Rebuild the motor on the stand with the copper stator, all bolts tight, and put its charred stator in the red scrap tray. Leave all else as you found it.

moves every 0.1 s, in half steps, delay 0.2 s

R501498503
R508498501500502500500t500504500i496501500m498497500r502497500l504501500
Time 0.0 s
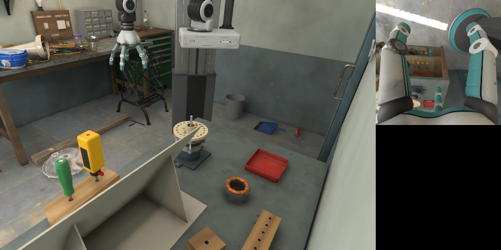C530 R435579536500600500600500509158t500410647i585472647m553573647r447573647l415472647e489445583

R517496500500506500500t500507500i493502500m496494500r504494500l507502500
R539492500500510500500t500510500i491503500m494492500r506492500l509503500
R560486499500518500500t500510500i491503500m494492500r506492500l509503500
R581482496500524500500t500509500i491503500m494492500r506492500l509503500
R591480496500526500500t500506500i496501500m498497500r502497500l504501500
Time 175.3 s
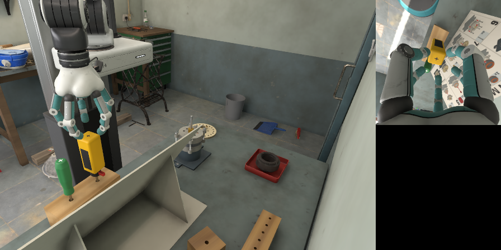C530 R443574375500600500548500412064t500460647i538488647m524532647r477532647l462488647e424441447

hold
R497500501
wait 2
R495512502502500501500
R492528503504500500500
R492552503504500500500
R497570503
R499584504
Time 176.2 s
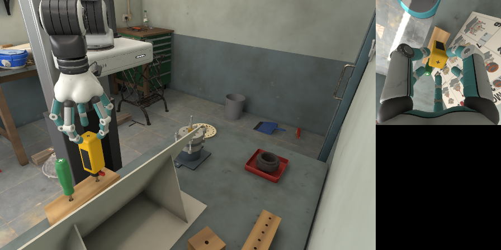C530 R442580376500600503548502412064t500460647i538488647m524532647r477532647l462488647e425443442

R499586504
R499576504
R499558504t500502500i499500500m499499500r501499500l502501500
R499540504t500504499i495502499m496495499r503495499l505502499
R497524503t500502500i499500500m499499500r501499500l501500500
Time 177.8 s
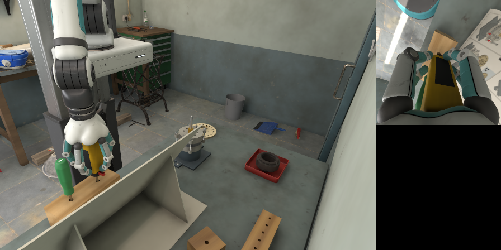C530 R441604377500600503548503412045t500467647i527491647m517524647r483523647l469490648e429454425

Rt500533483i465512474m477469474r523469474l540513474
Rt500534480i462513471m475466470r525466470l541515471
Rm475466469r525467470
Rt500532481l538516472
hold
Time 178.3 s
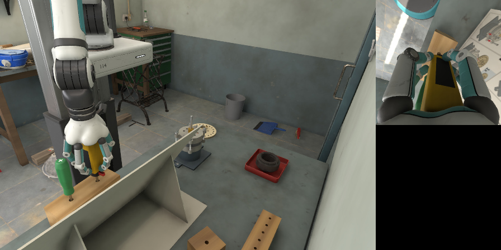C530 R441605377499600503548503413039t500471647i526491646m516522646r484521646l473490646e429454425

hold
R500484500
R500468500
R502438501
R502414501m476465469r525468470l537517472
R503408503
R508416512
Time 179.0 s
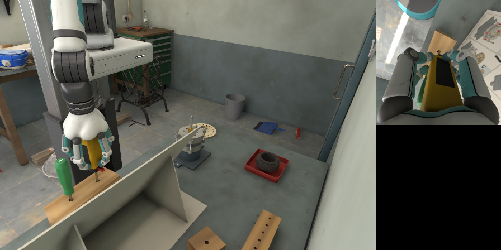C530 R442596377499600503548503413039t500471647i526492646m516522646r484521646l473490646e427448433

R529428530
R548438548
R562448562498500499500
R569458571
R572466574
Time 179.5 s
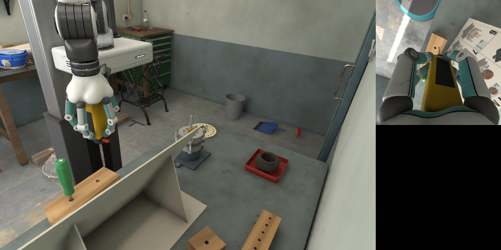C530 R449577384500600502548502412039t500471647i526492646m516522646r484521646l473490646e426440451

R572472574t500531481r526468470l537518472
R574476575
R574480575500500500500
R577482574
R576486576499500497500
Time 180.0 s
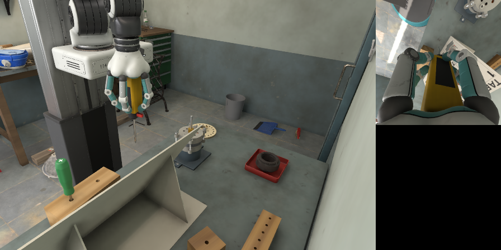C530 R469569404499600501548501412039t500471646i526492646m517522646r485522646l473491646e427437464

R576494576
R572502574
R562514562501500498500i462513471l536518473
R548526548
R528530528
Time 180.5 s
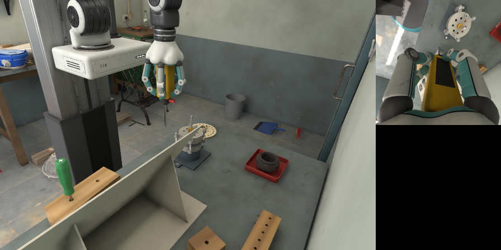C530 R490568423499600499548500412039t500471646i526492646m517522646r485522646l473491646e431437468

R509526510
R500514500
hold
hold
hold
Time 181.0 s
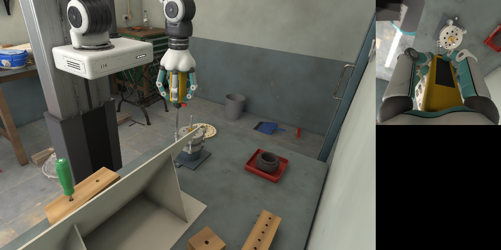C530 R496575428500600500548500412039t500471646i526492646m517522646r485522646l473491646e436438465

hold
hold
Rt500530482l535519473
hold
R496496499
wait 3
R496502500
R495508502
R495510502502500501500
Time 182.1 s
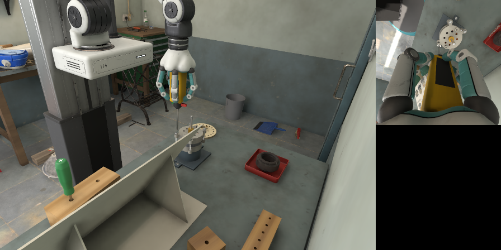C530 R495575428500600500548500412039t500471646i526492646m517522646r485522646l473491646e436438465

R496510500
R496510499
R496508499
R498510499
R498516499i462514470m476464468l535520474
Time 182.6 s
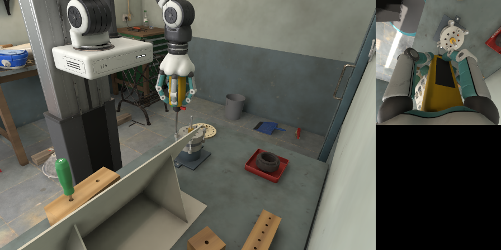C530 R495578429499600501548501412039t500471646i526492646m517522646r485522646l473491646e438439464

hold
R498516499t500531481i462512472m475466470r524467470l539513471
hold
hold
hold
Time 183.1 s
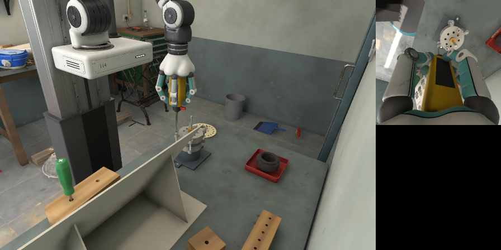C530 R495578429499600500548501412039t500471646i526491646m516522646r484521646l474490646e439439464

hold
hold
hold
hold
hold
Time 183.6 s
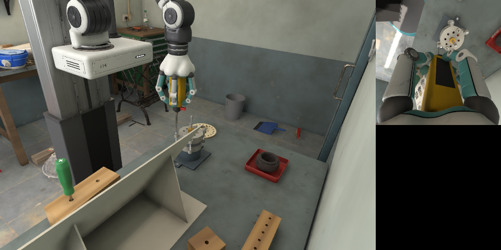C530 R495578429499600500548501412039t500471646i526491646m516522646r484521646l474490646e439439463

hold
hold
hold
hold
hold
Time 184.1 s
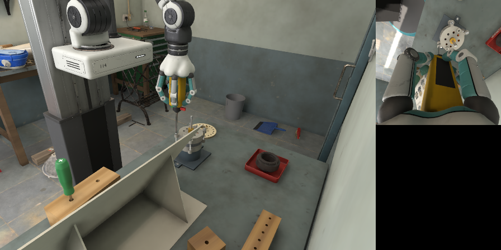C530 R495578429499600501548501412039t500471646i526491646m516522646r484521646l474490646e439439463

hold
R497502501
R497492501
R497478501
R499466504
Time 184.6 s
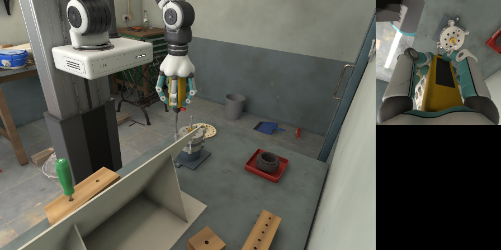C530 R495578429499600501548501412039t500471646i526492646m516522646r484521646l474490646e438439464

R507472515
R518484532
R535492549
R549496557
R565498537
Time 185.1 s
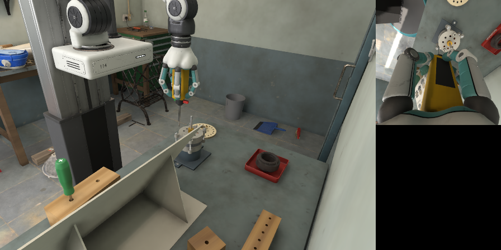C530 R500573435499600500548500412039t500471646i526492646m516522646r484521646l474490646e436438467

R577498512
R571498493
R557498485
R535500487
R515504493
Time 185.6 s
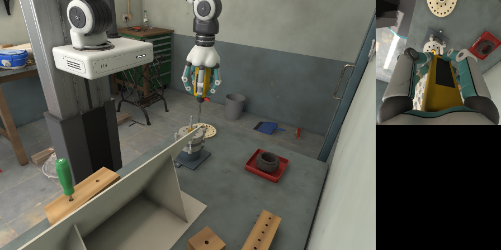C530 R518574439499600500548501412039t500471646i526492646m516522646r484521646l474490646e448442465

hold
hold
hold
hold
hold
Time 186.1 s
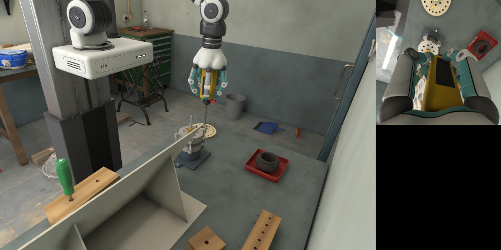C530 R520575438499600500548501412039t500471646i526492646m516522646r484521646l474490646e450443464

R498504499
R498512499
R498512499
R496510500
R496510500
R497514501
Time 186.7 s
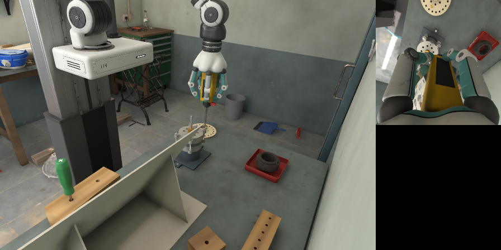C530 R520578438499600500548501412039t500471646i526492646m516522646r484521646l474490646e452444464

R498520499
R496526499
hold
hold
hold
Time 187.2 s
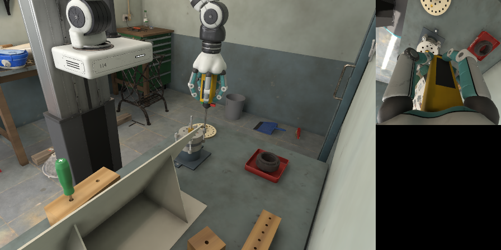C530 R520578438500600500548500412039t500471646i526491646m516522646r484521646l474490646e453444463

R497524501
hold
hold
hold
hold
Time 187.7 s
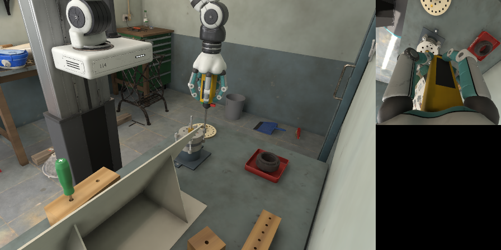C530 R521578438499600500548500412039t500471646i526492646m516522646r484521646l474490646e453445463

hold
hold
R496522499
hold
hold
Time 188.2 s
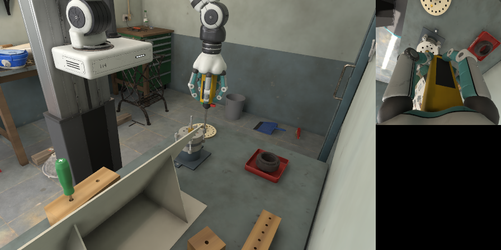C530 R521579438499600500548500413039t500471646i526491646m516522646r484521646l474490646e453445463

hold
hold
hold
hold
hold
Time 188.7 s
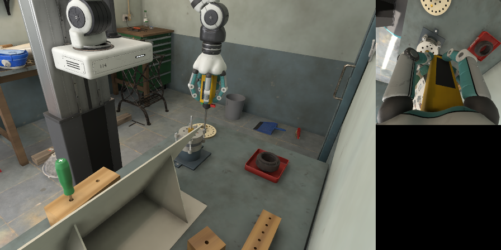C530 R521579438499600500548501412039t500471646i526491646m516522646r484521646l474490646e454445463

hold
hold
hold
hold
R497512501498500499500
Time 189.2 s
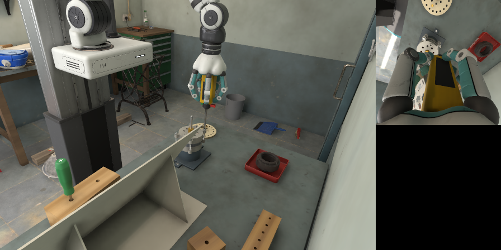C530 R520579438499600501550501413039t500471646i526491646m517522646r485521646l474491646e454445463

R497506501500498500500
R497500501501494498500
R496494499501492498500
R496490500500488500500
R498486499500484500500
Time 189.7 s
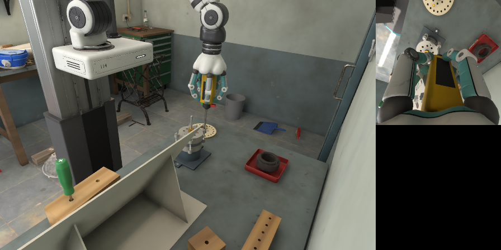C530 R520579438499600500555501416039t500471646i526491646m516522646r484521646l474490646e453445464

R496488499501486498500
R496488499501488498500l538516472
R493480502
R489474507
R470480517
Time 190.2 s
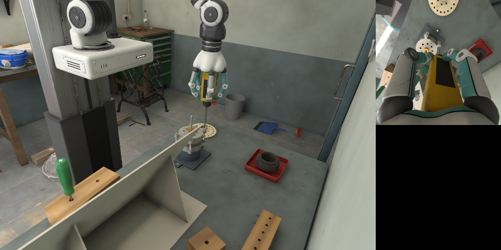C530 R520576438499600500564501423039t500471646i526491646m516522646r484521646l474490646e451443464

R453490527
R444496535
R447498531
R464502521
R481506510
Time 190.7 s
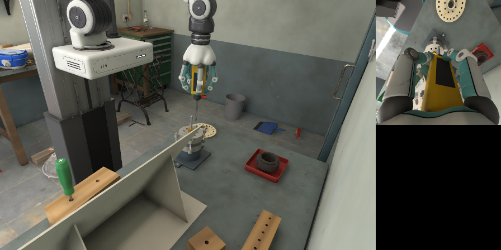C530 R510573445500600500564500423039t500471646i526491646m516522646r484521646l474490646e441439469

R492504503i462511472m476465470r525468471l538516471
hold
hold
hold
hold
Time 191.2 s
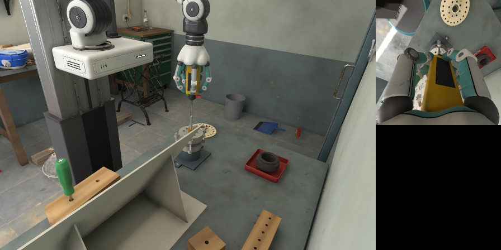C530 R508575447499600500564501423039t500471646i526491646m517522646r485521646l474490646e441439469

R498504499
R498510499
R498512499500498500500
R496510499
R496512499
R496514500
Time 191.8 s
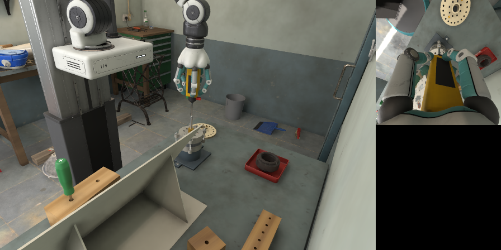C530 R508578447499600500564501423039t500471646i526491646m517522646r485521646l474490646e443440469

R497520501
R498524499
R496524499i462513472m475466470r524467471l538514472
hold
hold
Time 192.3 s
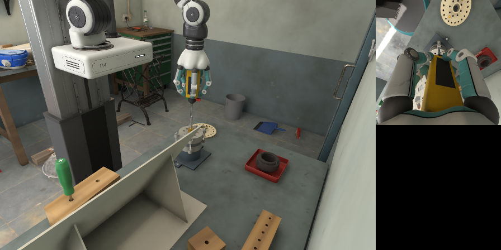C530 R508578447499600500564500424039t500471646i526491646m517522646r484521646l474490646e444440468

hold
hold
hold
hold
hold
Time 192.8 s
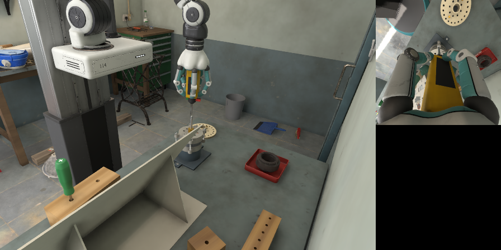C530 R508578447499600500564500424039t500471646i526491646m516522646r484521646l474490646e444440468

hold
hold
hold
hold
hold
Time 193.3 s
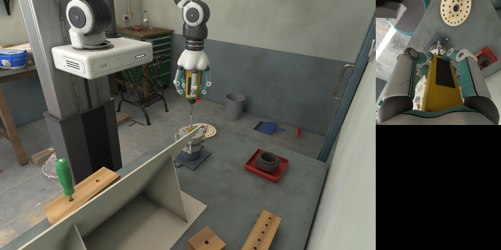C530 R508579447499600500564501424039t500471646i526491646m516522646r484521646l474490646e444440468

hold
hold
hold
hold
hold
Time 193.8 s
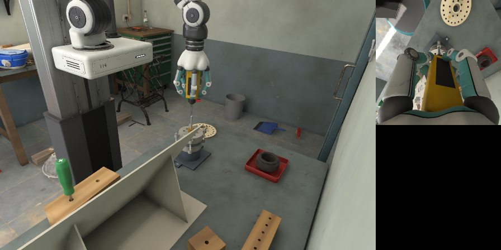C530 R508579447499600500564501424039t500471646i526491646m516522646r484521646l474490646e444440468

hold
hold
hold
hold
R497510501500500500500
